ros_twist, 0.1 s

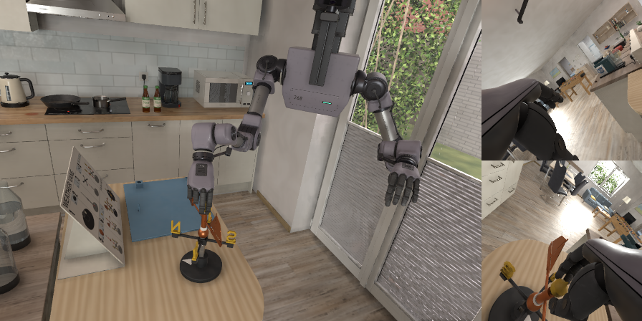R 671 -214 247, 0 -1 -100, 90 43 -1, 29, tips 15 25 124, 22 69 126, 5 69 125, -11 40 65, -27 38 59. L 499 313 332, 54 -9 -84, -82 16 -54, 96, tips 15 12 123, 26 -105 124, 5 -106 125, -16 -106 122, -40 -102 103. Base. Camera 1372 87 765, -87 -25 -42, -33 94 11

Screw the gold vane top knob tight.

right_twist: {linear: {x: 0.002, y: -0.001, z: -0.003}, angular: {x: -0.01, y: -0.02, z: 2.00}}
right_gripper: {position: 0.030}
right_thumb: {thumb_x: 0.000, thumb_y: 0.000, thumb_z: 0.000}
right_index: {index_x: 0.001, index_y: -0.010, index_z: 0.000}
right_middle: {middle_x: 0.000, middle_y: 0.000, middle_z: 0.000}
right_ring: {ring_x: 0.000, ring_y: 0.000, ring_z: 0.000}
right_little: {little_x: 0.000, little_y: 0.000, little_z: 0.000}
left_twist: {linear: {x: 0.000, y: 0.000, z: 0.000}, angular: {x: 0.00, y: 0.00, z: 0.00}}
left_gripper: {position: 0.096}
left_thumb: {thumb_x: 0.000, thumb_y: 0.000, thumb_z: 0.000}
left_index: {index_x: 0.000, index_y: 0.000, index_z: 0.000}
left_middle: {middle_x: 0.000, middle_y: 0.000, middle_z: 0.000}
left_ring: {ring_x: 0.000, ring_y: 0.000, ring_z: 0.000}
left_little: {little_x: 0.000, little_y: 0.000, little_z: 0.000}
cmd_vel: {linear: {x: 0.000, y: 0.000}, angular: {z: 0.00}}
